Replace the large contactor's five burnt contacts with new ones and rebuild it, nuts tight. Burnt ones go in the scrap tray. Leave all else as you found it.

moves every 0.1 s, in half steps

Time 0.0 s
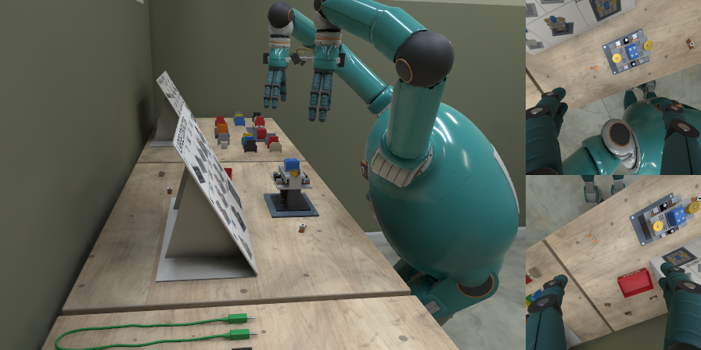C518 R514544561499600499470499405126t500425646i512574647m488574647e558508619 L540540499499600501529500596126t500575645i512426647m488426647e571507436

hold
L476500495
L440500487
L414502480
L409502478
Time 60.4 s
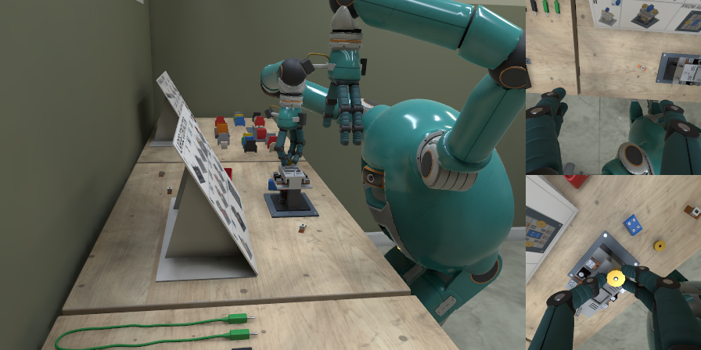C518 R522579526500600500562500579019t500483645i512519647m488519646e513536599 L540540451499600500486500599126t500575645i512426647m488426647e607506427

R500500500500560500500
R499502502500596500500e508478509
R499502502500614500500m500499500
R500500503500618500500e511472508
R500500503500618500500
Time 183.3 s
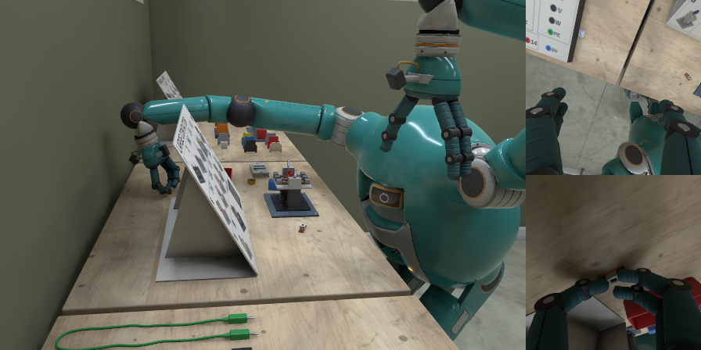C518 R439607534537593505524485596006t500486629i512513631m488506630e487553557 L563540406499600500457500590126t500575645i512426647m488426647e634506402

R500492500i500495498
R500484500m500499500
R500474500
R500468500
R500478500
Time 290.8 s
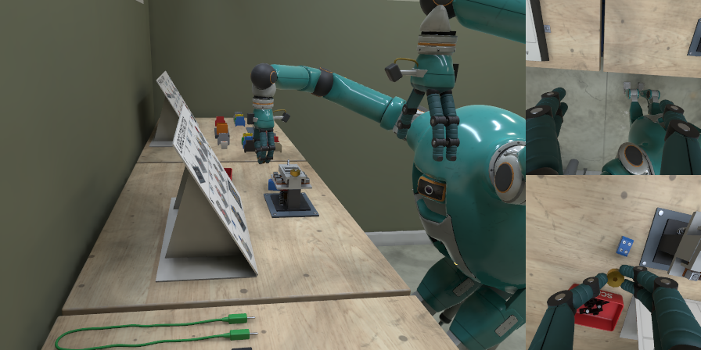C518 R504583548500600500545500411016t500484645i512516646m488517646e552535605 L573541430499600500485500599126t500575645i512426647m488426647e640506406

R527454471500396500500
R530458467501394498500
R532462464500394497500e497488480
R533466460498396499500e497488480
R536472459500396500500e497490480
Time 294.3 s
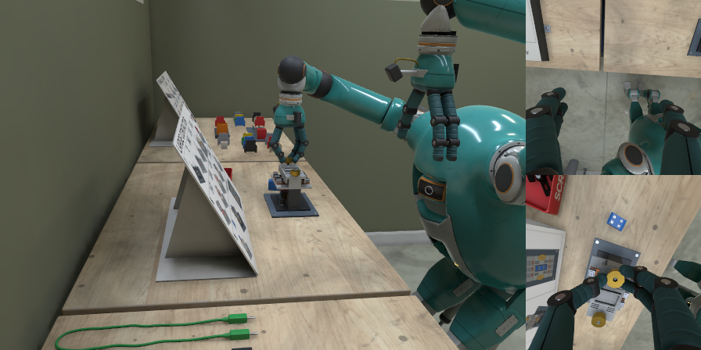C518 R521578527500600500592501538016t500484645i512516646m488517646e548536595 L573540430499600500485500599126t500575645i512426647m488426647e640506406

R499498502500612500500
R499498502502612501500
R499500502500612500500e506486502
R499500502499612502500
R499500502502612501500e509482502
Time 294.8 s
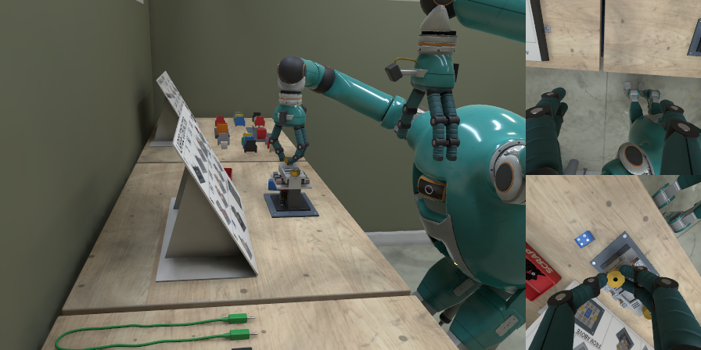C518 R521578528500600500580500440016t500484645i512517646m488517646e550532596 L573540430499600500485500599126t500575645i512426647m488426647e640506406

R500500500502612501500
R500500500500612500500
R500500500499612502500e509482502
R500500500500612503500
R500498500502610501500
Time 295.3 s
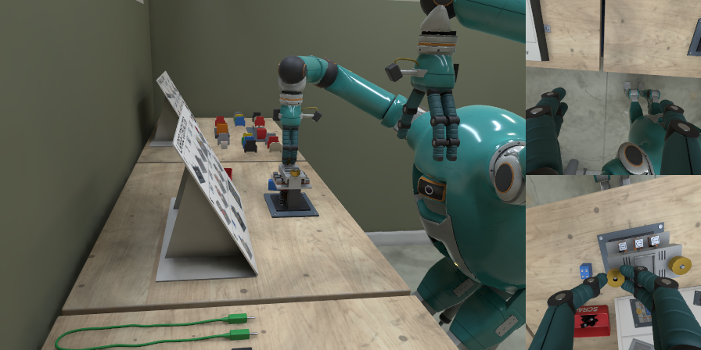C518 R522578528500600501489501401016t500484645i512517646m488517646e552527595 L573540430499600500485500599126t500575645i512426647m488426647e640506406

R500500500500610500500e508482499
R500500500499612502500
R500500500500612503500e511478498
R498500499502612501500
R498500499502612501500
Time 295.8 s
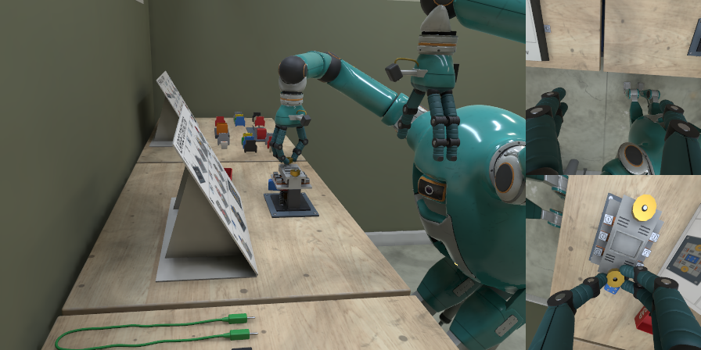C518 R522578527501600500409501458016t500484645i512516646m488517646e554522595 L573540430499600500485500599126t500575645i512426647m488426647e640506406

R498500499500612503500e511480496
R497500500500612503500
R497500500500612500500e512478494
R497500500500612500500
R497500500502612501500
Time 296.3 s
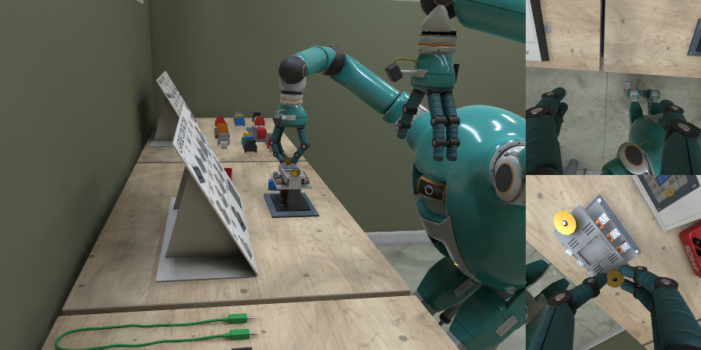C518 R522578527500600500418501557016t500484645i512516646m488517646e557517593 L573540430499600500485500599126t500575645i512426647m488426647e640506406

R497500500502612501500
R497500500502612501500
R497500500502612501500
R497500500502604501500
R499500502500564500500
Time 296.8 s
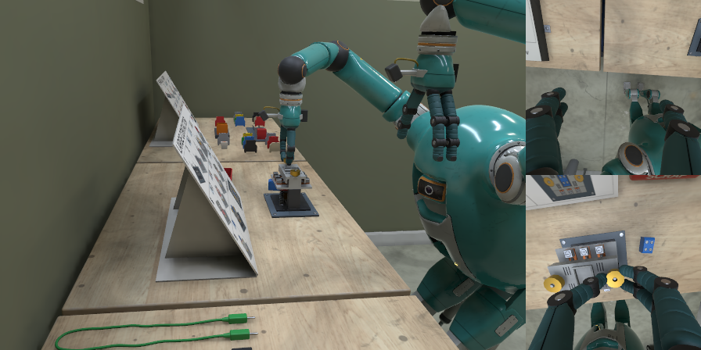C518 R522578526500600500501500600016t500484645i512516646m488517646e559514591 L573540430499600500485500599126t500575645i512426647m488426647e640506406

R499500502500524500500
hold
hold
R500500500500496500500t500512495i500491497m500491496
R500500500500494500500t500504499i500497499m500497499
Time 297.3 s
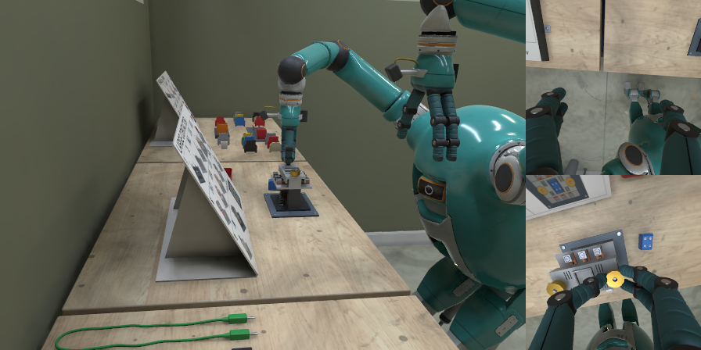C518 R522578526500600500505500600016t500483645i512516646m488517646e559513591 L573540430499600500485500599126t500575645i512426647m488426647e640506406

R500500500500488500500t500499500i500501500m500501500
R502500501500476500500t500498500i500502500m500502500
R502498501500440500500t500497500i500503500m500503500
R502500501500404500500
R502500501498388499500e490518510
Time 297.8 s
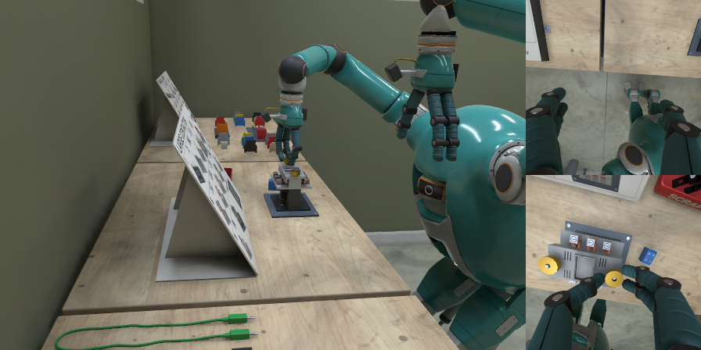C518 R522578527500600500453500588023t500479646i512519646m488520646e558516592 L573540430499600500485500599126t500575645i512426647m488426647e640506406

R502500501498386499500
R502500501500384500500
R500502503500384500500e490520507
R499500502498384499500
R502500501500384497500
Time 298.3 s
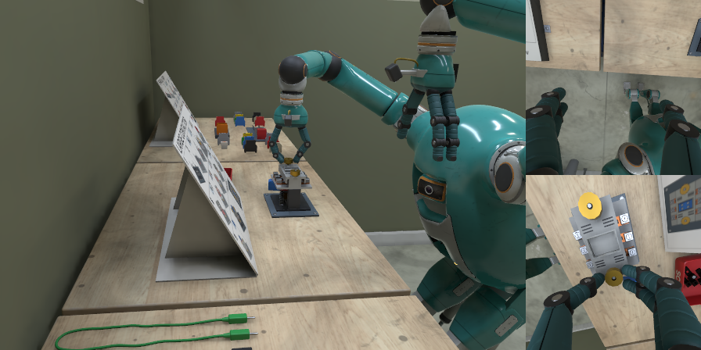C518 R522578527500600500400500501024t500479646i512520646m488520647e555522595 L573540430499600500485500599126t500575645i512426647m488426647e640506406

R499500502501384498500e492518504
R499500502500384500500t500499500
R499500502498384499500e493514502
R499500502500384497500
R497500500500384500500
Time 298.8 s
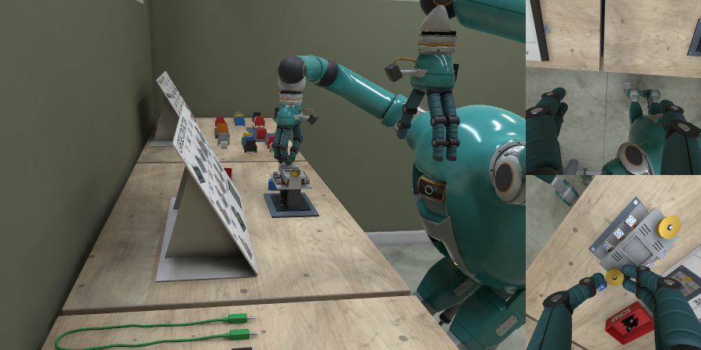C518 R522578527501600500452500412025t500478646i512520646m488520647e553526595 L573540430499600500485500599126t500575645i512426647m488426647e640506406

R497502500500384500500e492518501
R497500500498384499500
R500498500498384499500e493516500
R498500499500384500500
R498500499500384500500e494512498
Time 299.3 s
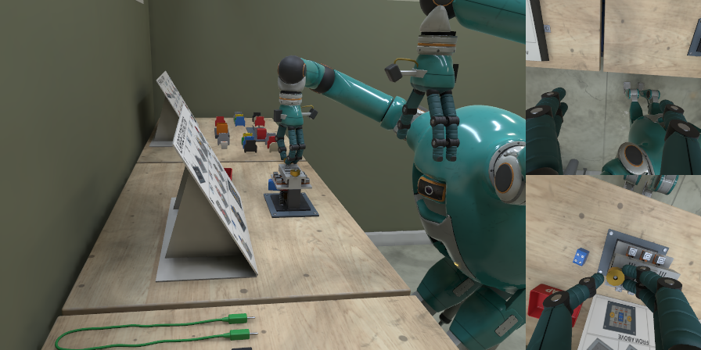C518 R521578527500600500554500416025t500478646i512520647m488520647e550532596 L573540430499600500485500599126t500575645i512426647m488426647e640506406

R498500499501384498500
R498500499500384500500
R498502499500384500500e494514498
R500500497500384500500
R500500497501382498500
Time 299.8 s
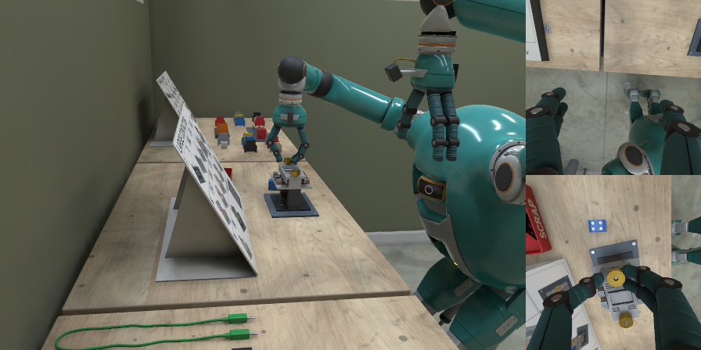C518 R521578527499600500600501508025t500478646i512520647m488521647e549535595 L573540430499600500485500599126t500575645i512426647m488426647e640506406

R501500498501382498500e495512496
R501500498498384499500
R501500498498392499500
R501500498500432500500
R500500500500476500500
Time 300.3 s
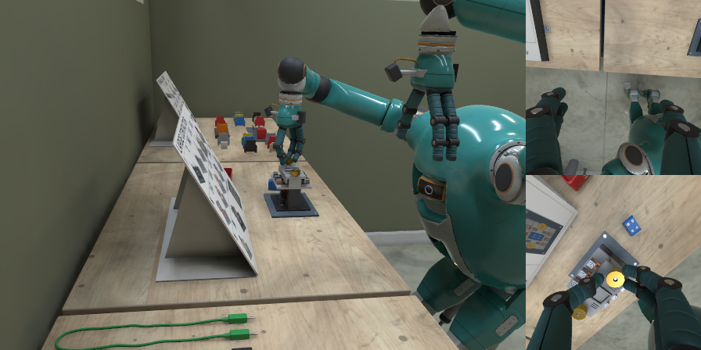C518 R521578527500600500560500580025t500478646i512520647m488521647e547539594 L573540430499600500485500599126t500575645i512426647m488426647e640506406

R500500500500496500500
hold
Rt500505500i500496500m500496500
R500500500500502500500t500506500i500495500m500495500
R500500500500504500500t500506500
R500500500500510500500i500495500m500501500e503490500
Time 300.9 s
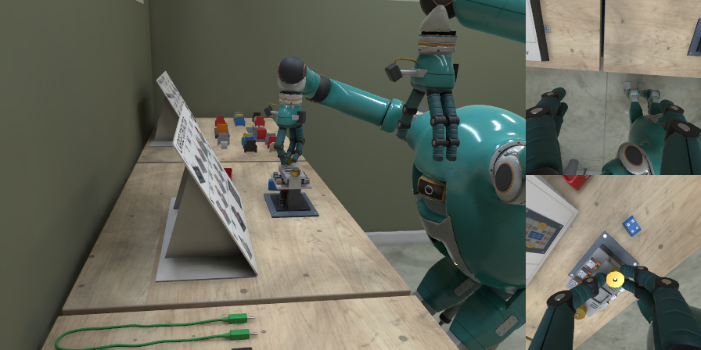C518 R521578527500600500561500579019t500482646i512517647m488519647e547539595 L573540430499600500485500599126t500575645i512426647m488426647e640506406

R500500500500524500500t500506497i500496498m500495498
R500500500500560500500t500512495i500492497m500490497
R499500502500596500500m500489496
R499500502502612501500m500490497e506484502
R499500502502616501500
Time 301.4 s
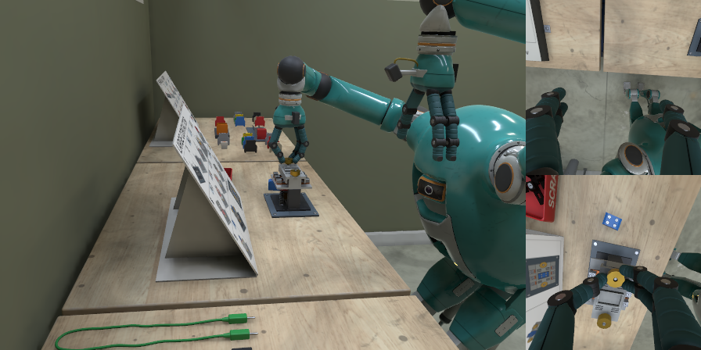C518 R521578527500600500596500528017t500483645i512516646m488518647e548536595 L573540430499600500485500599126t500575645i512426647m488426647e640506406

R499500502500616503500
R499500502499616502500e506484502
R500500500499616502500t500512495i500491497m500490497
R500500500502616501500t500513494i500490496m500489496
R500500500502616501500t500515494i500489496m500487496e507484500
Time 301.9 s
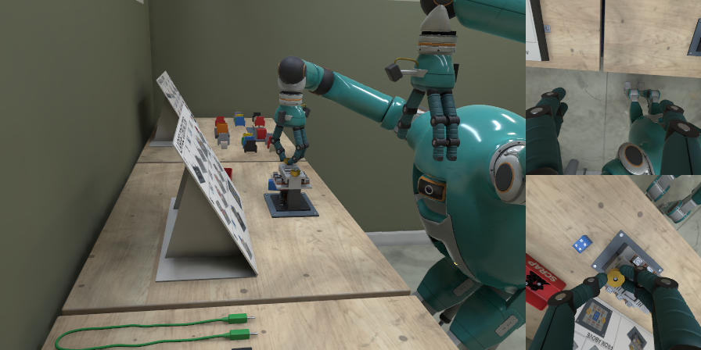C518 R522578528500600500570500429016t500484645i512517646m488518647e550533595 L573540430499600500485500599126t500575645i512426647m488426647e640506406

R500500500500618500500t500515493i500488495m500487495
R500500500499618502500e509480502
R500500500500616503500
R500498500502616501500
R498500499500616500500e508480496
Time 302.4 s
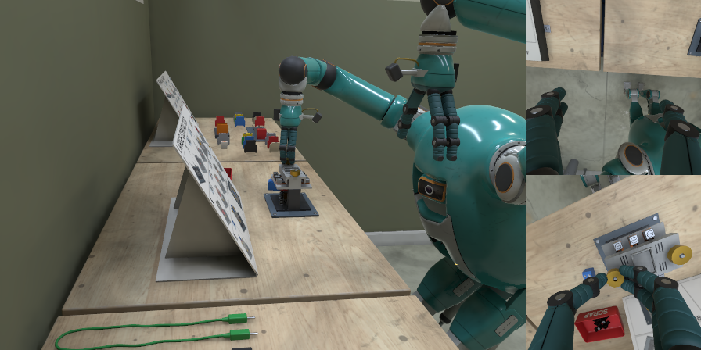C518 R522578527500600500471500404016t500484645i512516646m488517646e552529596 L573540430499600500485500599126t500575645i512426647m488426647e640506406

R498500499502616501500
R498498499500618503500
R497498500500618503500e510480497
R497500500500616500500
R498500499500616500500e511478496
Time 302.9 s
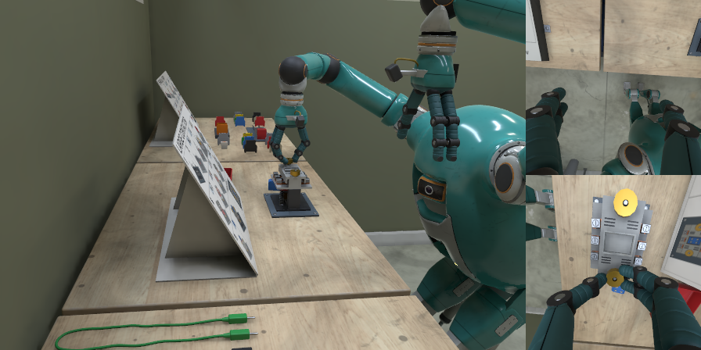C518 R523578527501600500402501481016t500483645i512515646m488517646e554523595 L573540430499600500485500599126t500575645i512426647m488426647e640506406

R497498500502616501500
R497498500502616501500i500490497m500489497
R497500500502616501500e512478494
R497500500502618501500
R497500500502616501500
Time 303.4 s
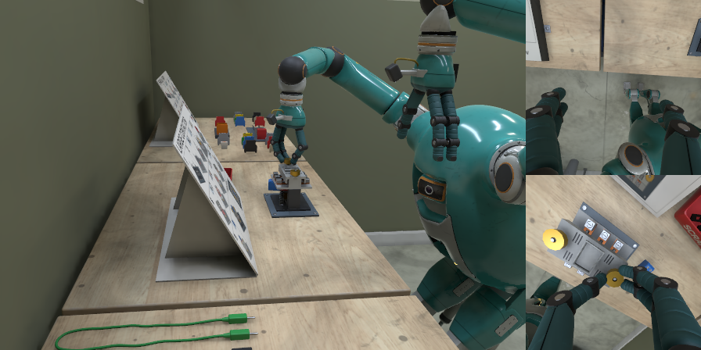C518 R522578526500600500437501577016t500483645i512515646m488517646e557518593 L573540430499600500485500599126t500575645i512426647m488426647e640506406

R497500500502616501500e513478492
R499500502502608501500
R499500502502570501500
hold
hold
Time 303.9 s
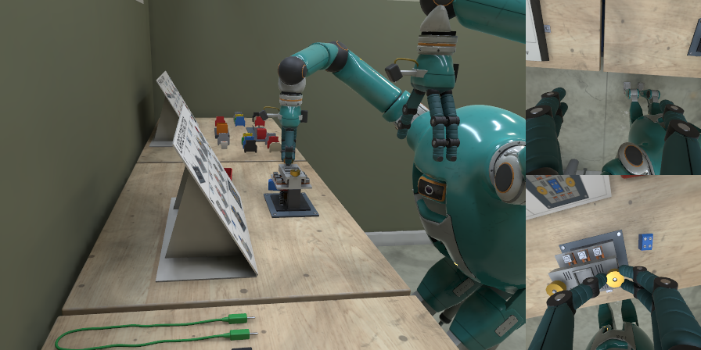C518 R522578526500600500505500600016t500483645i512516646m488517647e559514591 L573540430499600500485500599126t500575645i512426647m488426647e640506406

hold
Rt500508497i500495498m500494498
R500500503500496500500t500499500i500499500m500499500
R500500503500488500500t500498500i500502500m500502500
R500500500500476500500t500498500i500503500m500503500
R501500498498440499500i500503500m500503500e496508505
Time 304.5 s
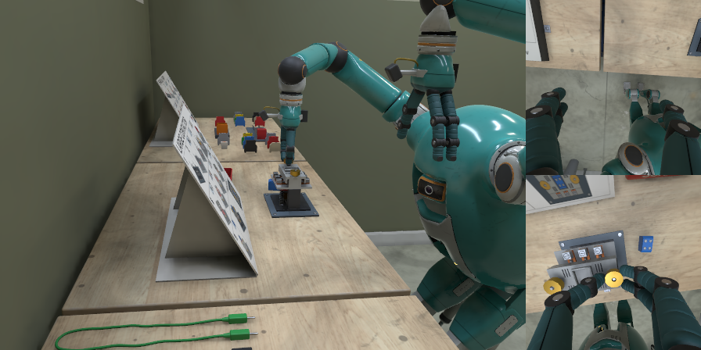C518 R522578527500600500496500600020t500480646i512517646m488519647e558515592 L573540430499600500485500599126t500575645i512426647m488426647e640506406

R502500501498404499500
R502498501498386499500
R502500501498382499500e488520509
R502500501500382500500
R502500501500382500500
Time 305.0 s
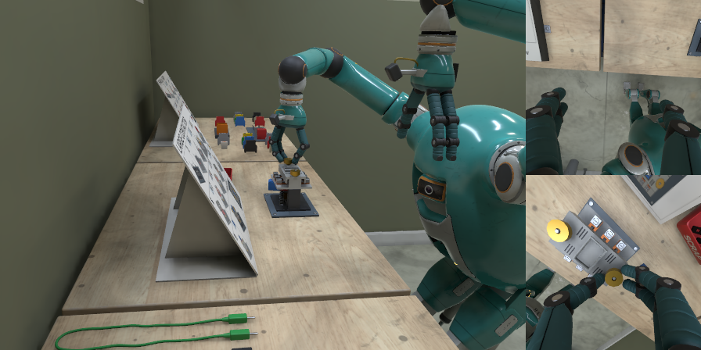C518 R522578527500600500414500551023t500480646i512519646m488520647e556520594 L573540430499600500485500599126t500575645i512426647m488426647e640506406

R500500503498382499500e489520504
R499500502498382499500t500499500
R499500502500380500500e492516504
R499500502500380500500
R499500502501382498500
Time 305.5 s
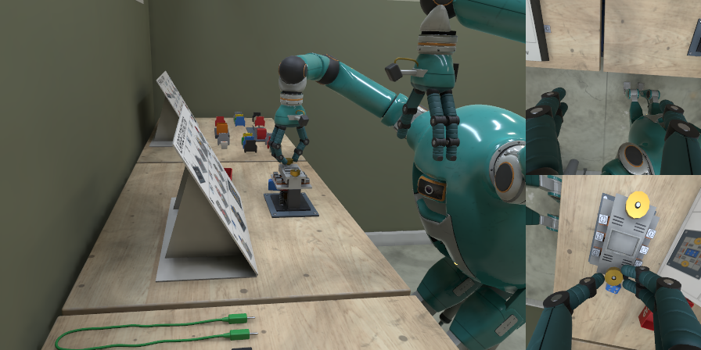C518 R522578527500600500416500446024t500479646i512519646m488520647e553525595 L573540430499600500485500599126t500575645i512426647m488426647e640506406

R499500502501382498500i500501500e493516500
R499500502500382497500
R499500502498382499500
R497500500498382499500e493514500
R498500499500382500500
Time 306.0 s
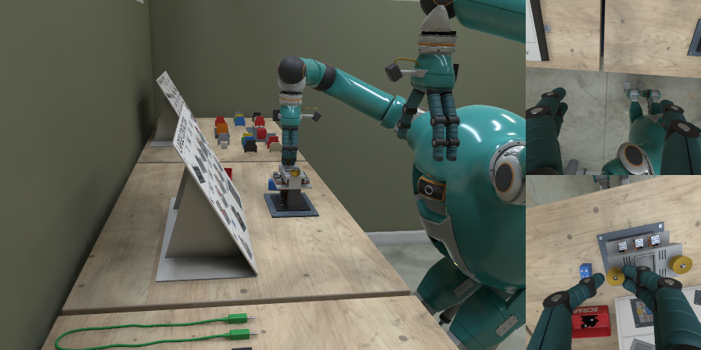C518 R522578528500600500510500400024t500479646i512520646m488520647e551530596 L573540430499600500485500599126t500575645i512426647m488426647e640506406

R498500499500382500500
R498502499501382498500e492518497
R497500498500382500500
R500498497500382500500e494514498
R500498497500382497500
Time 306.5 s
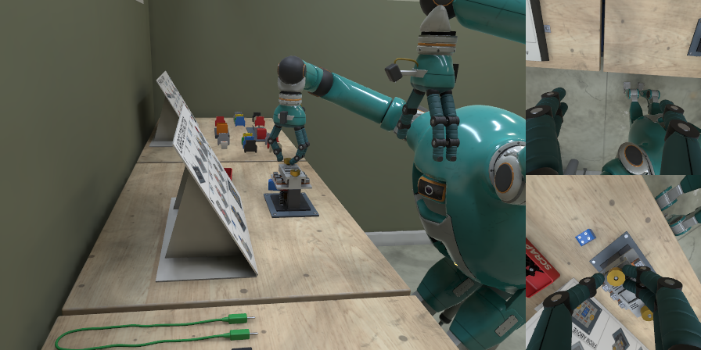C518 R521578527500600500593501463024t500479646i512520646m488521647e549534595 L573540430499600500485500599126t500575645i512426647m488426647e640506406

R500500497501382498500e495512496
R498502499500380500500
R501500498498380499500e496512499
R501500498498382499500
R501500498500390500500
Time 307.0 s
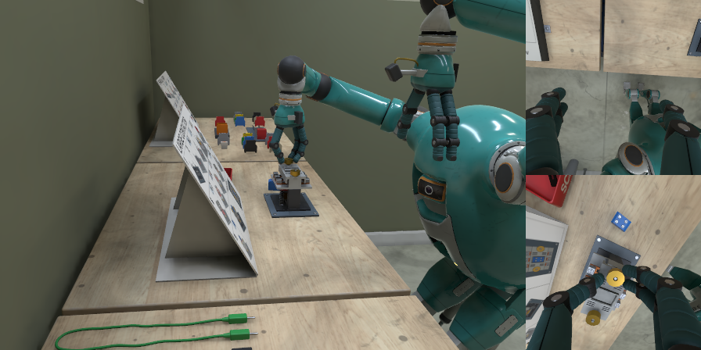C518 R521578527500600500575500566025t500479646i512520646m488521647e548538595 L573540430499600500485500599126t500575645i512426647m488426647e640506406

R501500498500430500500e498504499
hold
R500500500500496500500
hold
R500500500
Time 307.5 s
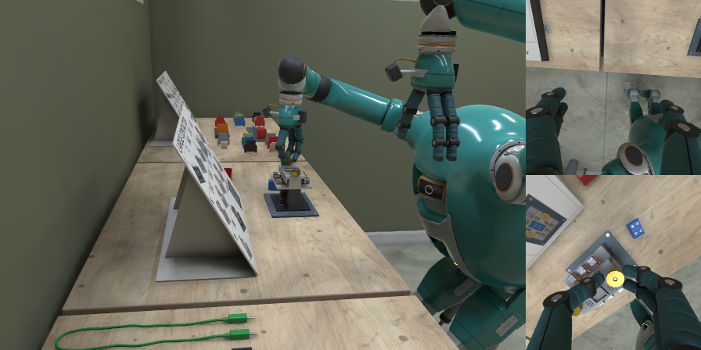C518 R521578527500600500551500586025t500479646i512520646m488521647e547539594 L573540430499600500485500599126t500575645i512426647m488426647e640506406

Rt500504500i500496500m500495500
R500498500500502500500t500505500
R500500500500504500500t500505500i500496500m500495500
R500500500500512500500i500495500m500500499
R500500500500524500500t500504498i500497499m500495498
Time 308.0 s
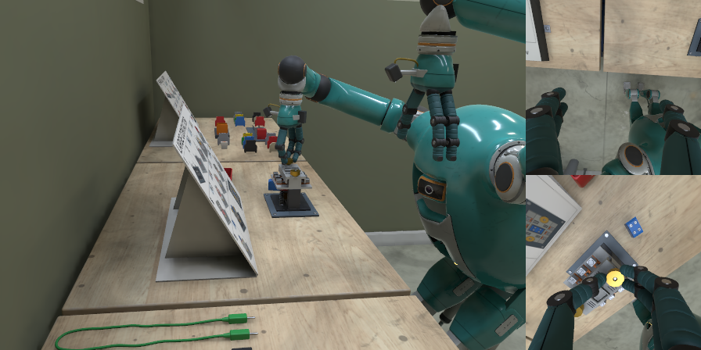C518 R522578527500600500557500582019t500482646i512517647m488519647e547539595 L573540430499600500485500599126t500575645i512426647m488426647e640506406

R499500502500560500500t500513495i500491497m500488496
R499500502500596500500t500518492i500488495m500484495e503490500
R499500502502614501500t500517493
R499500502502618501500e508482503
R499500502500618503500
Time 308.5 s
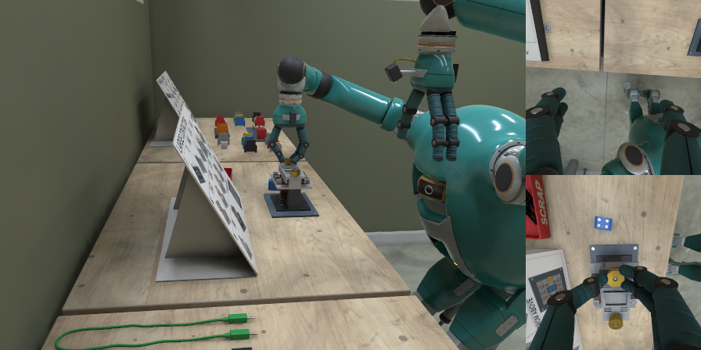C518 R521578527500600500600500505016t500484645i512516646m488518647e548536595 L573540430499600500485500599126t500575645i512426647m488426647e640506406

R499500502499618502500
R499500502499618502500t500518492i500486495m500484494e506484502
R499500502502618501500t500520490i500485494m500482493
R500500500502618501500t500522489i500483493m500480492e507482500
R500500500500618500500
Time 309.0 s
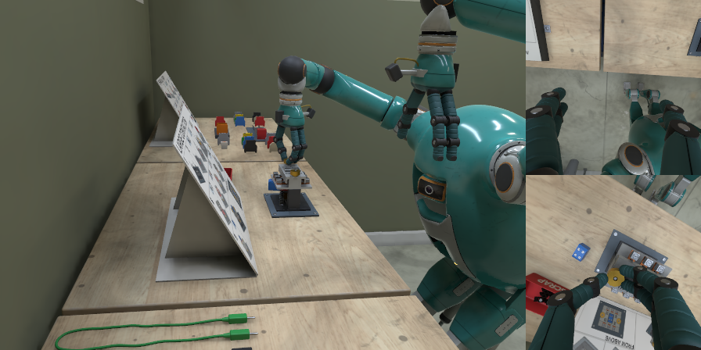C518 R522578528500600501551500414015t500484645i512516646m488517647e550532595 L573540430499600500485500599126t500575645i512426647m488426647e640506406

R500500500499618502500e509480502
R500500500500618503500
R500500500502618501500
R498500499500618500500e507484498
R498500499500618500500
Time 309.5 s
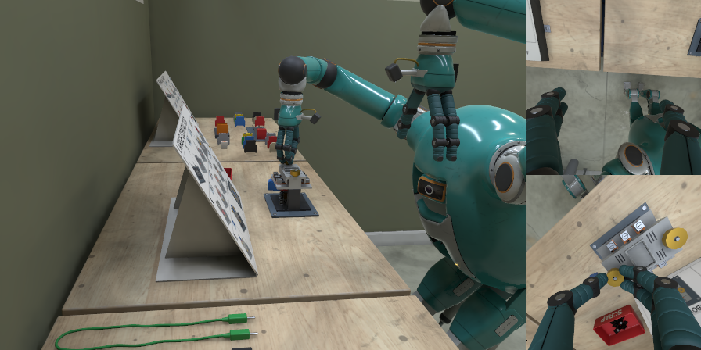C518 R522578527501600500447500415015t500484645i512516646m488517647e552528596 L573540430499600500485500599126t500575645i512426647m488426647e640506406

R498500499502618501500e509478494
R498500499502618501500
R498500499502620501500
R497500500502620501500e509480494
R497500500502618501500
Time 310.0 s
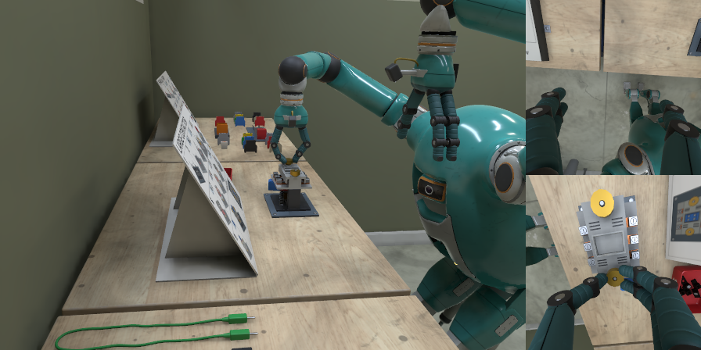C518 R523578527501600500400501508015t500484645i512515646m488517646e554523594 L573540430499600500485500599126t500575645i512426647m488426647e640506406

R497500500500618503500e511478496
R497500500500618503500
R497500500500618500500e513476492
R497500500500618500500
R497500500502618501500
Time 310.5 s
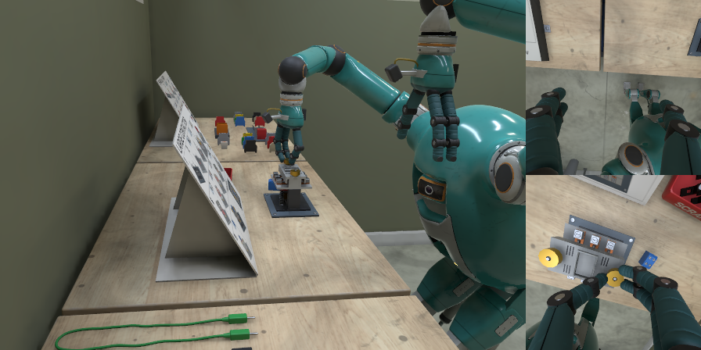C518 R522578526500600499462501592015t500484645i512515646m488517647e557517593 L573541430499600500485500599126t500575645i512426647m488426647e640506406

R497500500502610501500e512480491
R499500502500570500500
R499500502500526500500
hold
hold
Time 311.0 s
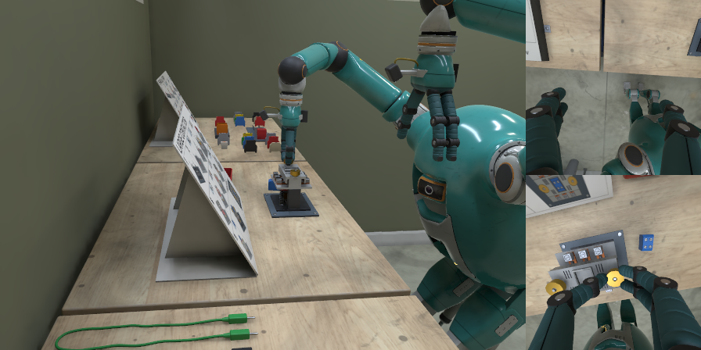C518 R522578526500600500503500600015t500484645i512515646m488517647e559514592 L573540430499600500485500599126t500575645i512426647m488426647e640506406

R499500502500498500500t500517492i500488495m500486495
R499500502500496500500t500506498i500496499m500495499
R500500500500490500500t500499500i500501500m500501500
R502500501500476500500t500498500i500502500m500502500
R502500501500440500500t500497500i500503500m500503500
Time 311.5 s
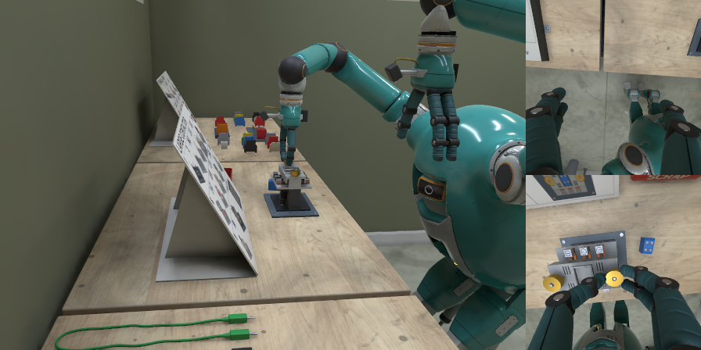C518 R522578527500600500488500599020t500481646i512517646m488518647e558515592 L573540430499600500485500599126t500575645i512426647m488426647e640506406

R502500501500404500500e492514507
R502500501498388499500
R502500501498386499500
R502502501500386500500e488520503
R502500501500386500500
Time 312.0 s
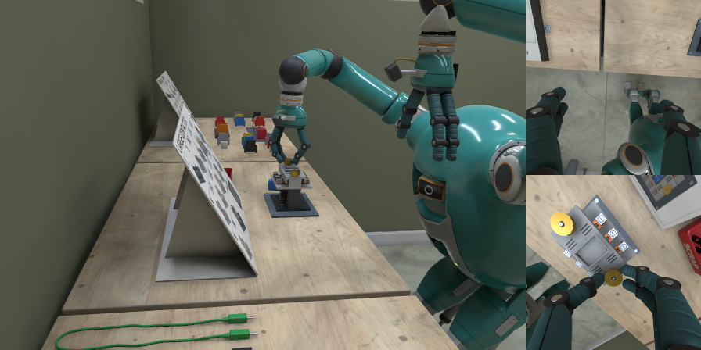C518 R522578527500600500409500541023t500479646i512519646m488520647e556520594 L573540430499600500485500599126t500575645i512426647m488426647e640506406

R502500501500384497500e492516504
R499500502501384498500
R499500502500386500500
R499500502498386499500i500501500e492518507
R499500502498384499500
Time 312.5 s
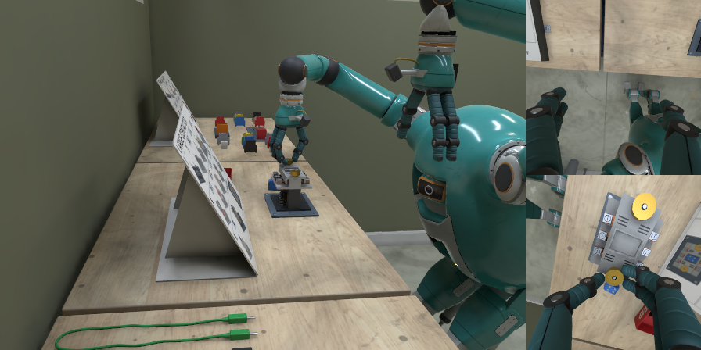C518 R522578527500600500420500440023t500479646i512519646m488520647e553525595 L573540430499600500485500599126t500575645i512426647m488426647e640506406

R499500502500384500500t500499500
R499502502501386498500e493516500
R497500500501386498500
R498498499500384500500
R498500499498384499500e493514500
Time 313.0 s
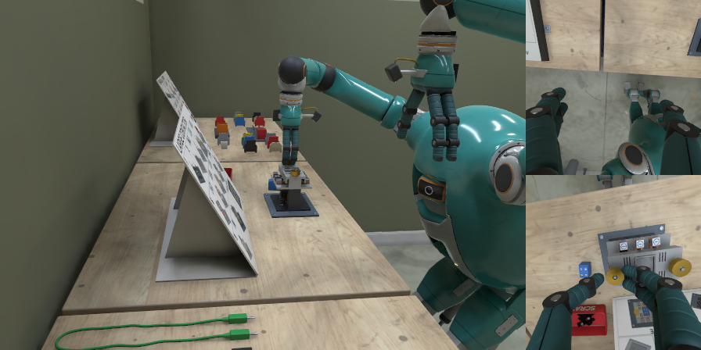C518 R522578527500600500514500401025t500478646i512520646m488520647e551530596 L573540430499600500485500599126t500575645i512426647m488426647e640506406

R498500499500386497500
R498500499500386500500
R498502499500384500500e494514498
R498500499500384500500
R498498499501386498500
